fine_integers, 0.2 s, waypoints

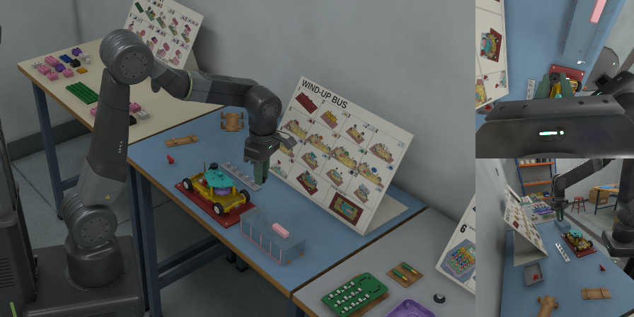R 522 48 930, 0 0 -100, -72 -70 0, 21. Base. Camera 130 -1336 1980, 19 80 -57, 97 -23 0
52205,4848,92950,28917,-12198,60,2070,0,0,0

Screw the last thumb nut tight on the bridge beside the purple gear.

49157,7806,92996,30935,-5766,-33,49,4,2,0
